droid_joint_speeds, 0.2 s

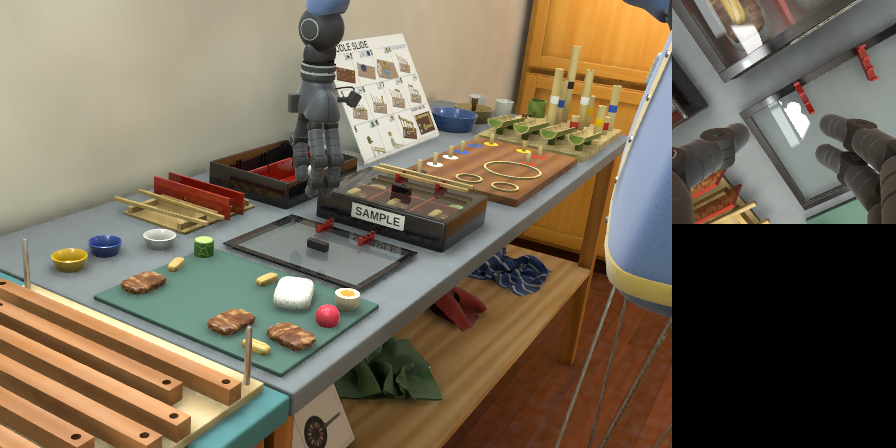R joints 114 34 -124 116 -65 8 34, 683 -177 101, 0 -1 -100, -70 71 -1, 62, tips 0 -43 177, 15 42 178, -15 41 178. Torso joints 658. Camera 196 1080 520, 30 -89 -35, -93 -35 8

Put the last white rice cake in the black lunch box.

[-0.03, -0.41, 0.11, 0.11, 0.10, 0.03, -0.42, 0.59, 0.000, 0.000, 0.000, 0.000, 0.000, 0.000, 0.000, 0.000, 0.000, -0.003]
